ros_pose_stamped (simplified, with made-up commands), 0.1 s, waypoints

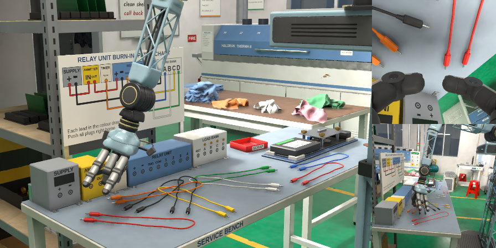R 637 420 85, 9 34 -94, -66 72 20, 22, tips 0 -24 158, 30 123 158, 0 21 160, -30 123 158. Base. Camera -629 1091 571, 78 -59 -21, -61 -79 -1
pose: {position: {x: 0.6374, y: 0.4200, z: 0.0849}, orientation: {x: -0.343, y: 0.922, z: 0.146, w: 0.105}}
gripper: {position: 0.0218}
thumb: {thumb_x: 0.0000, thumb_y: -0.0241, thumb_z: 0.1578}
index: {index_x: 0.0303, index_y: 0.1233, index_z: 0.1583}
middle: {middle_x: 0.0000, middle_y: 0.0210, middle_z: 0.1597}
ring: {ring_x: -0.0303, ring_y: 0.1233, ring_z: 0.1583}
base: {forward: 0.0000, left: 0.0000, turn_left: 0.000}

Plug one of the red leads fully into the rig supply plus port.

pose: {position: {x: 0.6403, y: 0.4807, z: 0.0693}, orientation: {x: -0.344, y: 0.921, z: 0.146, w: 0.108}}
gripper: {position: 0.0219}
thumb: {thumb_x: 0.0000, thumb_y: -0.0235, thumb_z: 0.1576}
index: {index_x: 0.0303, index_y: 0.1242, index_z: 0.1573}
middle: {middle_x: 0.0000, middle_y: 0.0213, middle_z: 0.1599}
ring: {ring_x: -0.0303, ring_y: 0.1242, ring_z: 0.1573}
base: {forward: 0.0001, left: 0.0000, turn_left: 0.000}
